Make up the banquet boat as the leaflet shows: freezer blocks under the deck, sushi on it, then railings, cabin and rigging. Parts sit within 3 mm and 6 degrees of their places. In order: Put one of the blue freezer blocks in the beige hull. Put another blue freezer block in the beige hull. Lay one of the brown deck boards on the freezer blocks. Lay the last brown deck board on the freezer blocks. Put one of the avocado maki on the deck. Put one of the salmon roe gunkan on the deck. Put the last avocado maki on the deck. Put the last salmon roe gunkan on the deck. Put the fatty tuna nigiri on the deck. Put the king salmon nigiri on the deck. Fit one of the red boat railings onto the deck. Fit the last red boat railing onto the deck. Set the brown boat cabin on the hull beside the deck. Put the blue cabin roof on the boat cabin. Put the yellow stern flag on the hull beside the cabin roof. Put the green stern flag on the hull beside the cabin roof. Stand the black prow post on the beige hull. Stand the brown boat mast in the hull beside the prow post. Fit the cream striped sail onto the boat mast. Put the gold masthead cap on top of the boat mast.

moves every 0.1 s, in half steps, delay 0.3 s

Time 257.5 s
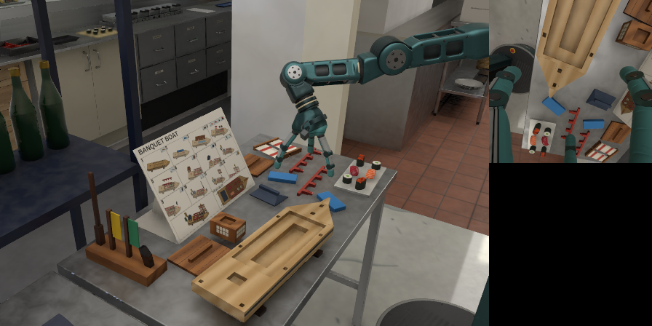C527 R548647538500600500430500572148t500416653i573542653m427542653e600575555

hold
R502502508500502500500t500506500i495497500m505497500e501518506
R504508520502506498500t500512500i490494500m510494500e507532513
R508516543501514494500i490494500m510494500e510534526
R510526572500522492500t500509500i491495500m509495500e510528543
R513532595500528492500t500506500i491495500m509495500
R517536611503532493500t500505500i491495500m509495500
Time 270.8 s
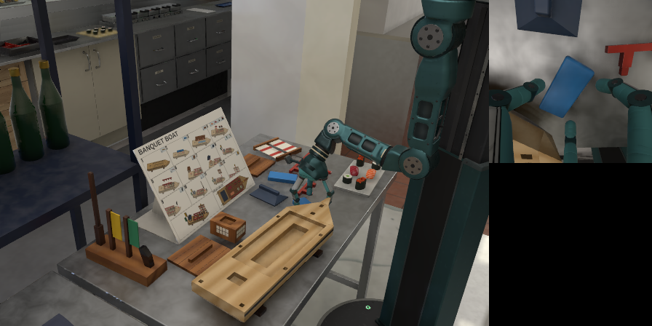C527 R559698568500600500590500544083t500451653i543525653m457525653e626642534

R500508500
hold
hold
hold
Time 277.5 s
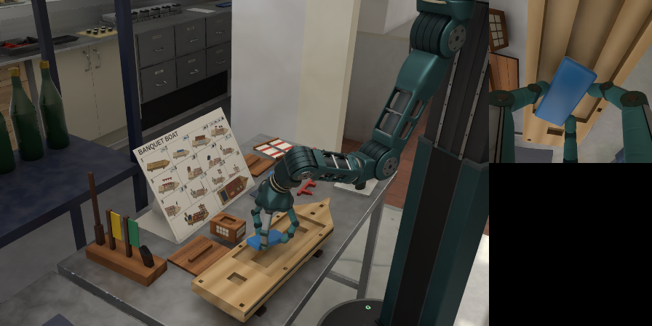C527 R522680491496599489567495426061t500457653i531518651m469518652e592635519

R502512499i499491499m507489497
R501506502500500500500i499491499m507489497
Ri499491499m507489497
Ri499491499m507489497
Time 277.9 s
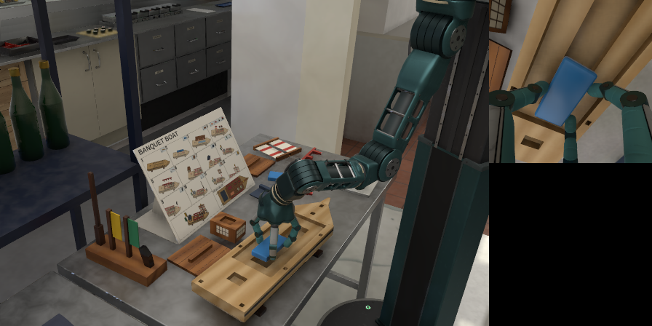C527 R525685490501600500579500439061t500457653i531518651m469518652e592634516

Ri499491499m507489497
R500500500i499491499m507489497
R502504499501502502500i499491499m507489497
R502508499504502502500i499491499m507489497
R501510497i499491499m507489497
R499510498i499491499m507489497
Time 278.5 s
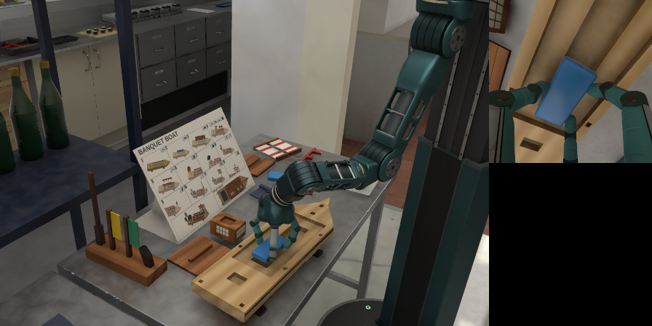C527 R525685490500600500579500439061t500457653i531518651m469518652e592635517

R500510500i499491499m507489497
R500508500i499491499m507489497
R500506500i499491499m507489497
R500504500i499491499m507489497
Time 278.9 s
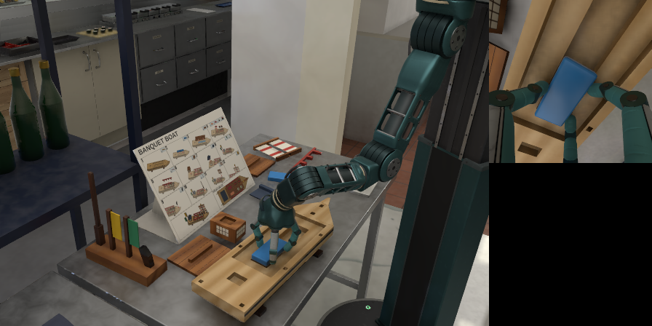C527 R525688489500600502579501439061t500457653i531518651m469518652e592635516

Ri499491499m507489497
Ri499491498m507489497
Ri499491498m507489497
Ri499491499m507489498
Ri499491499m507489497
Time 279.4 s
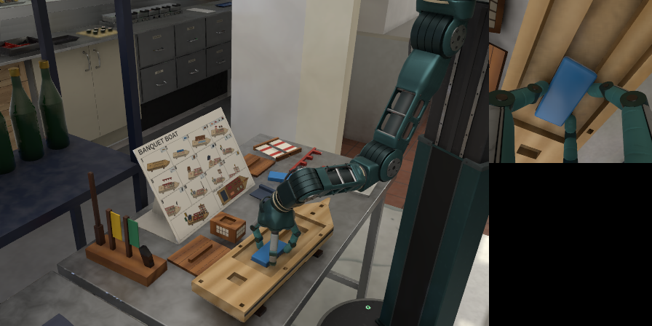C527 R525689489499600501579501439061t500457653i531518651m469518652e592635516

Ri499491499m507489497
Rt500508499i499496500m504495499
Rt500499500i500500499m501500500
Ri501500500m499500500
Rt500499500i502501500m498501500
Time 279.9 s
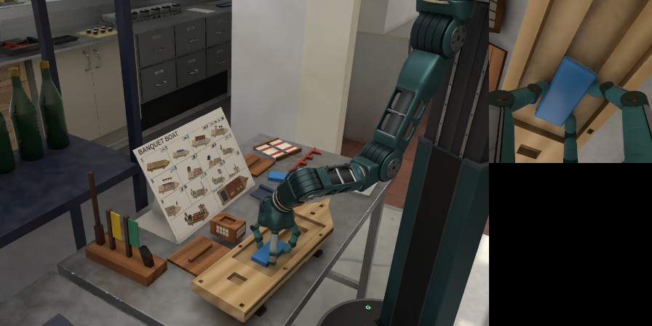C527 R525689489499600501579501439061t500457653i531518651m469518652e592635516

Rt500499500i502501500m497501500
Rt500498500i503502500m497502501
Rt500497500i503502500m495503501
Rt500498500m494503501
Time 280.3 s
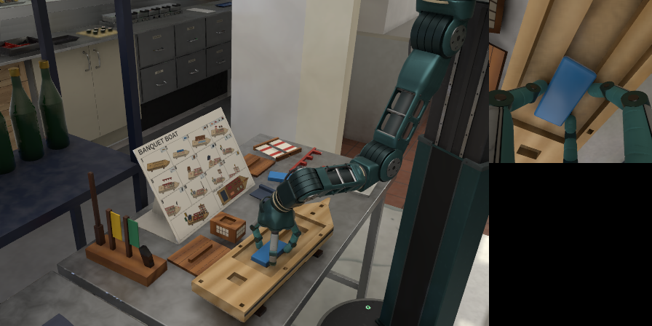C527 R525689489499600501579501439063t500454653i532518651m468518651e592635516

Rt500501500m494504501
Rm494504501
hold
Rm495503501
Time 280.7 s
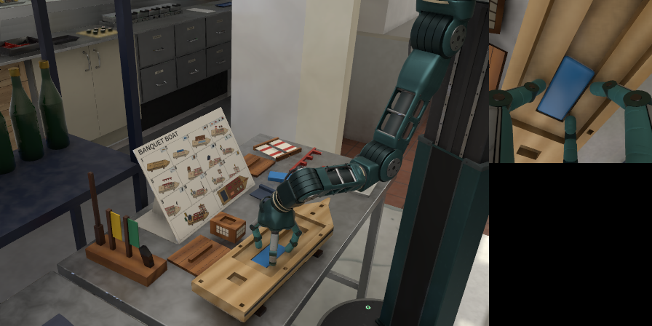C527 R525689490499600502579501439069t500451653i535520651m466520651e592635516

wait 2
R500500500
hold
R499500498
hold
Rm499501501
R500500500
Rm500500501
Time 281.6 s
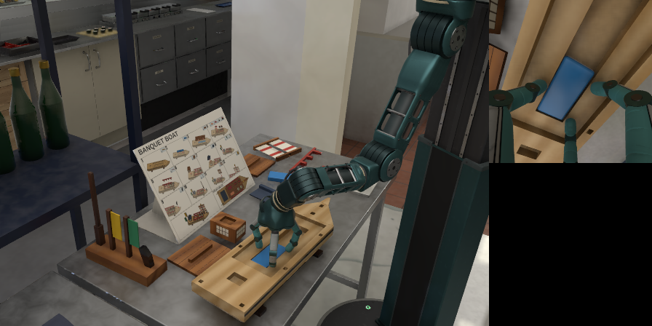C527 R525688490499600502579501439071t500453653i536521651m462522652e592635516

hold
Rm501500500
hold
Rm502499499
R500500500
R500498500m502499499
Ri503502501m498501500
Ri504502501
Rm497502501
hold
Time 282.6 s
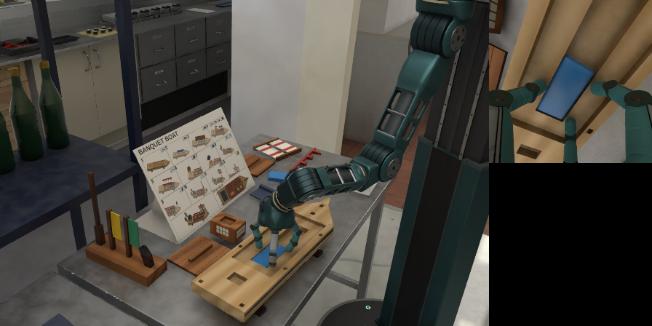C527 R525688489500600502579501439070t500453653i536521651m463521652e592635516

Ri501501500
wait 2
R500488500t500497500i504502501m496502500
R501474502
R501456511499502498500
R501448530501508497500i501501500
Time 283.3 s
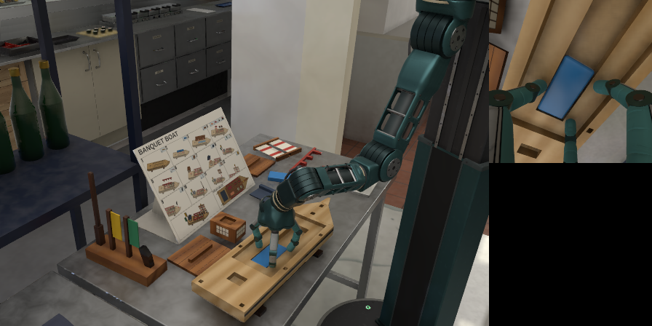C527 R525688489499600502579502439076t500453653i539523652m460523653e592635516

R501460571503520494500
R503480611506530490500
R507496629505536488500
R508504631503538489500
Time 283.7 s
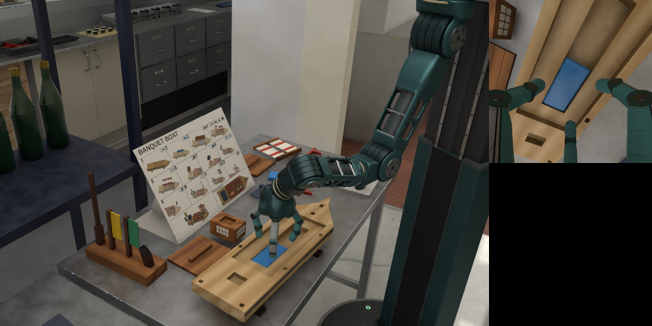C527 R525680492500600502577501437083t500450653i543525653m457525653e592635517

R508508631502540492500
R509510633501540495500
R512512634502540496500
R513510631502540496500
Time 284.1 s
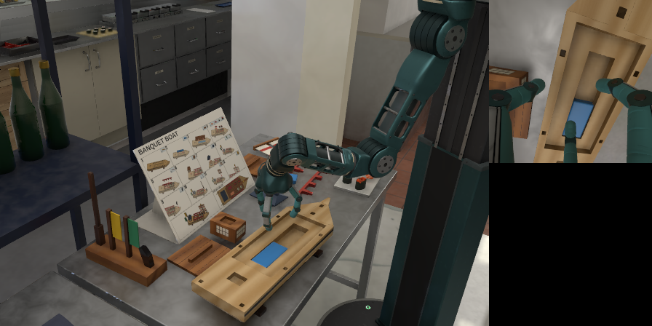C527 R526677518508600503559497419083t500450653i543525653m457525653e591636525

R514512633502538499500
R514512633503536501500
R517510631504536502500
R519510630503534505500
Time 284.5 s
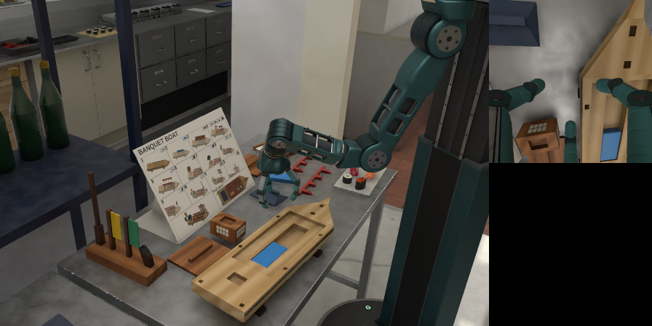C527 R529680547513599500532496405083t500450653i543525653m457525653e591637535

R520510631503532505500
R520510631504530507500
R522512630506528510500
R524514627506526510500
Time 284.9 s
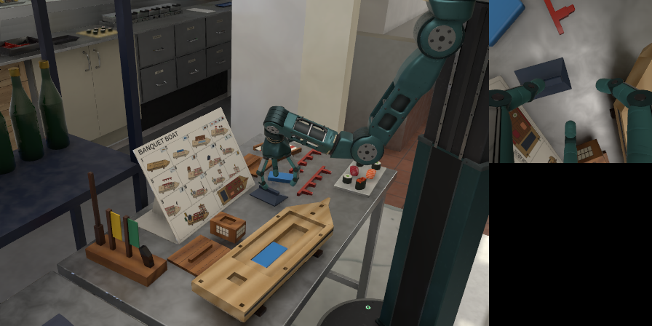C527 R533682576510599497505496400083t500450653i543525653m457525653e591636545

R520520604507520508500
R513524575507514508500
R506522538
R501516511504502502500
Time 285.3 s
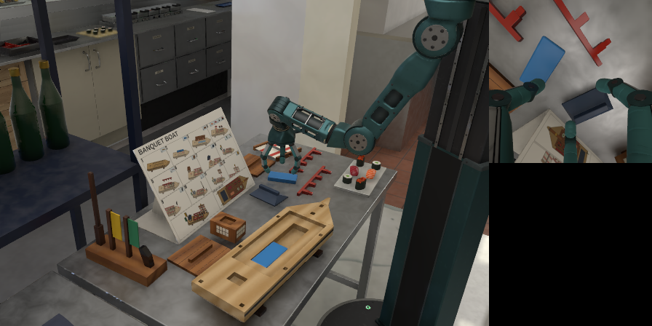C527 R538685604504600497483497401083t500450653i543525653m457525653e589634556

R499510498
hold
hold
hold
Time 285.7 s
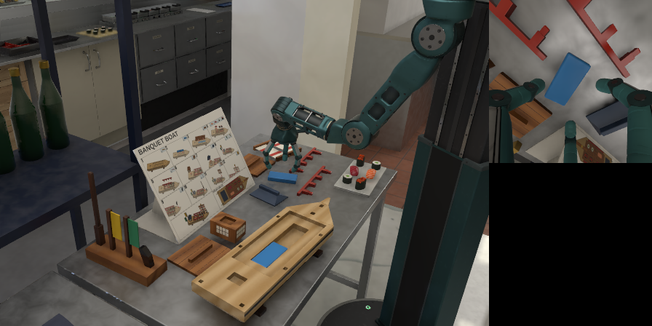C527 R540689615500600499477499403083t500450653i543525653m457525653e589633560

R500508500
R500520500
R502528499
R502532499
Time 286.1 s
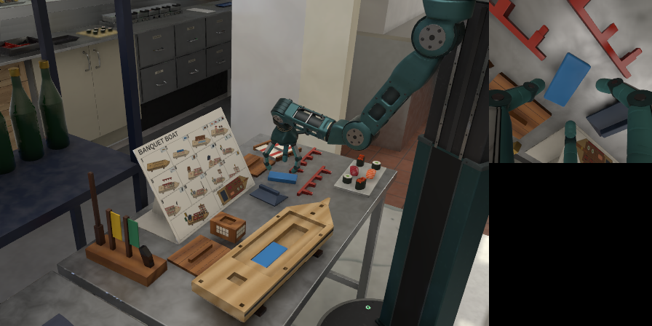C527 R540690614500600500477500403083t500450653i543525653m457525653e590633559

R502534499
R500530500
R500524500
R500520500
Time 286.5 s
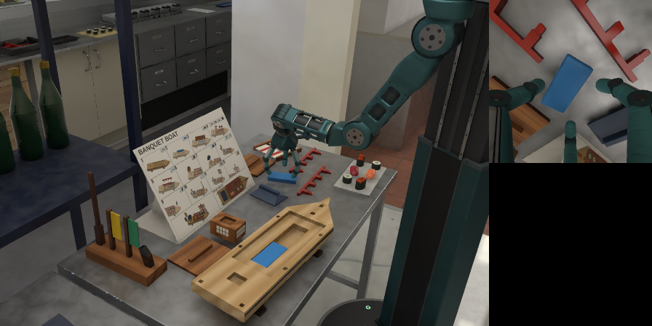C527 R540695614500600500477500403083t500450653i543525653m457525653e590633559

R500512500
R500506500
hold
R500502500
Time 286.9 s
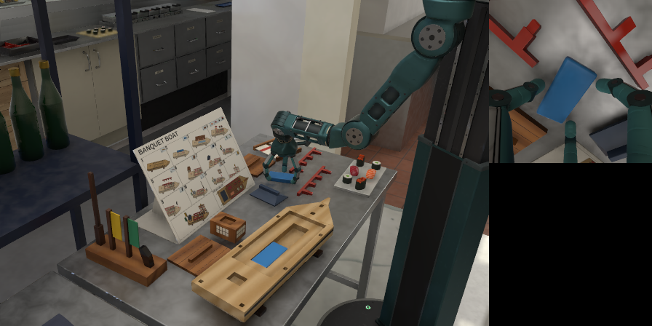C527 R540701614500600500477500403083t500450653i543525653m457525653e589633560

hold
hold
Rt500503500i498499500m502499500
Rt500505500i496497500m504497500
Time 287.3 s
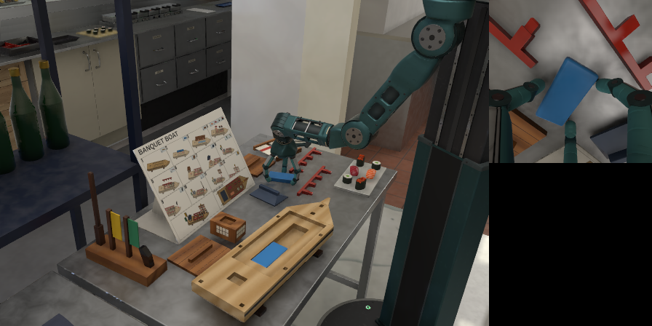C527 R540702614500600500477500403083t500450653i543525653m457525653e589633560

hold
Rt500505500i495497500m504497500
Rt500506500i495497500m504497500
Rt500506500i495497500m504497500
Rt500501500i495497500m505497500
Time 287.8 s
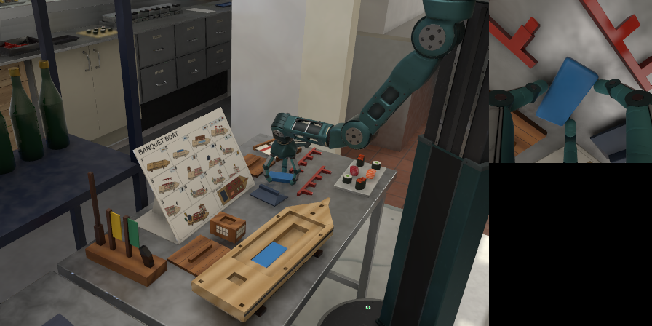C527 R540702614500600500477500403075t500455653i540523653m460523653e589633560

Rt500500499i500500499
Rm505497499
Rt500503499i497499499m501499499
Rt500508498i491495498m506497498
Rt500513498i486492497m511494497
R500498500t500515497i485491496m514492496
R500488500i488493497
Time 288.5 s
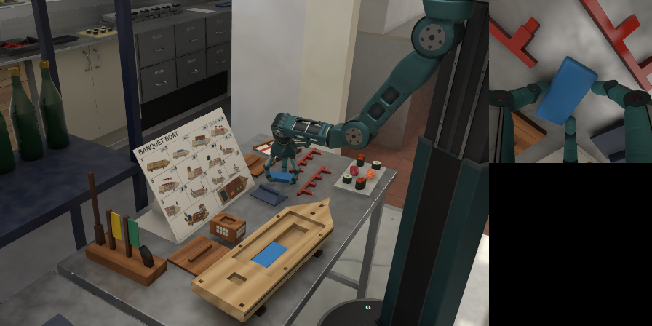C527 R540702614500600500477500403068t500456653i536521652m465520652e589633560

R500478496t500514497i491494497m510493497
R495464475501498497500m507495498
R487454450501492497500i492494498m506494499
R481452419501486497500i492494498m506494499
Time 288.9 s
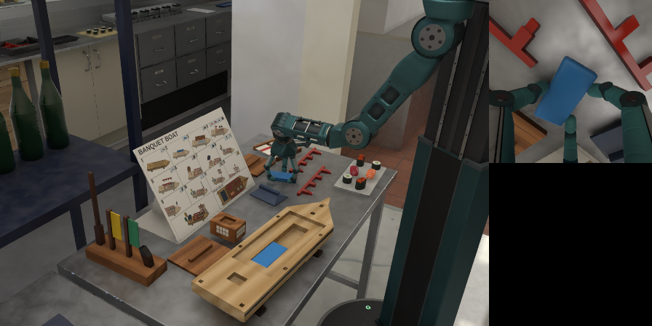C527 R540701614500600500477500403059t500456653i530518652m470517651e589633560

R480456392498482497500i493493498m506493498
R478462381498478497500i493493497m506493498
R479468378496474498500i493492497m506493498
R482474376495470499500i493492497m505492498
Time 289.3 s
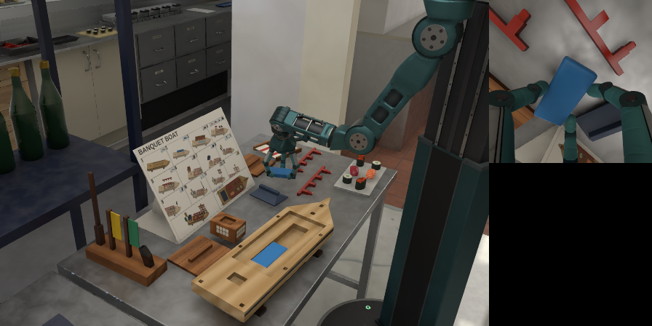C527 R537692604501600501482501402059t500456653i530518652m470517652e591635554

R486476374495466499500i494492498m505492498
R490478374496464500500i494491498m505491498
R497482373494462501500i494491498m504491498
R503486372494458501500i494491497m504491498
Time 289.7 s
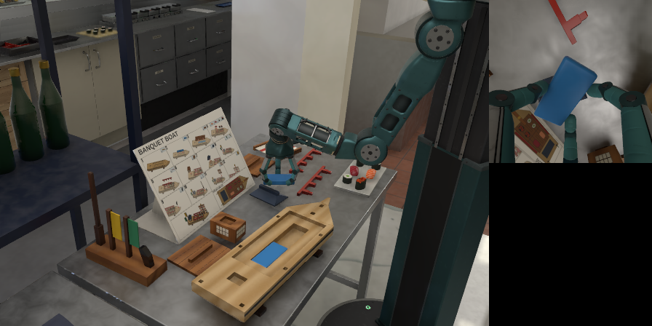C527 R533685577503600500501500400059t500456653i530518652m470517652e595638544

R508488373494456501500i494491497m504491498
R517492373496450500500i495491497m504491498
R523496374498446501500t500515497i495491498m503491498
R526502384502446503500i495490498m503490498
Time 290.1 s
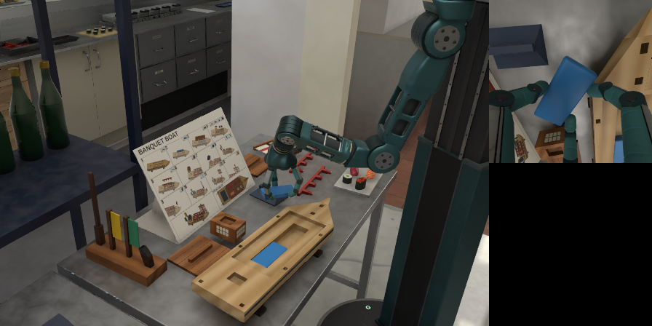C527 R532681550503600498530497405059t500456653i530518652m470517652e600640536

R526506396500448504500i496490498m503490498
R523514423500458504500i496490498m503490498
R515520450499472503500i496490498m503491498
R507522475500486500500i496490498m503491498
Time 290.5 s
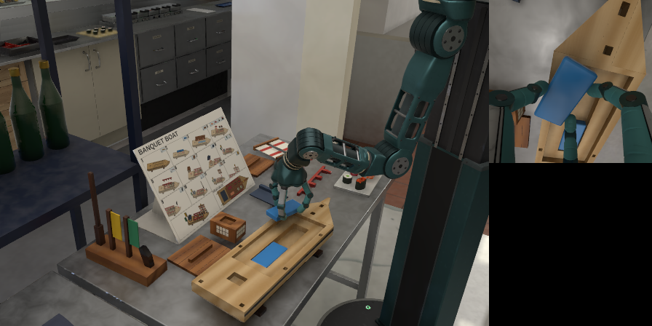C527 R537680523502600499564498423060t500456653i531518652m470517652e606641532

R500516493i496490498m503491498
Ri496490498m503491498
R498502501498500501500i496490498m503491498
Ri496490498m503491498
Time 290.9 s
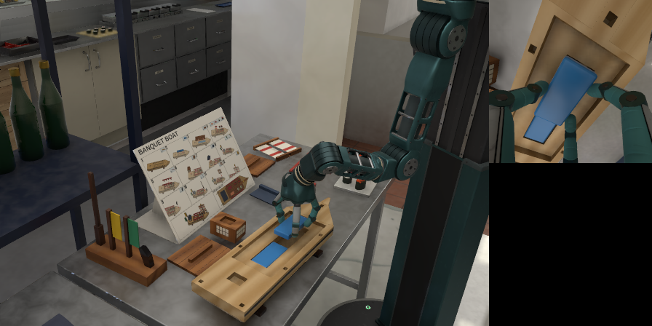C527 R540684511501600501579500439060t500456653i531518652m470518652e610641531

Ri496490498m503491498
R502500499i496490498m503491498
R502504496504500500500i496490498m503491498
R504506495508500498500i496490498m503491498
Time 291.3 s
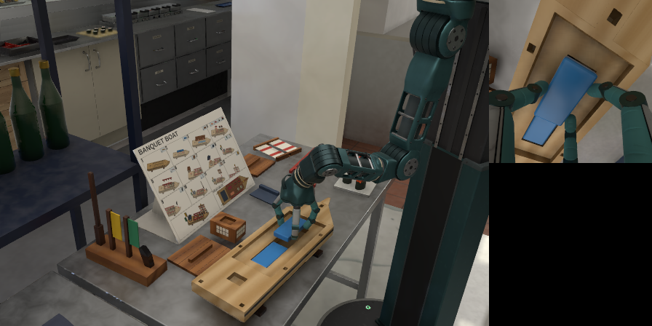C527 R540685511500600500579500439060t500456653i531518652m470518652e611642531

R505510497510500497500i496490498m503491498
R503514501507500496500i496490497m503491498
R500512500i496490498m503491499
R499506498502500499500i496490498m503491499
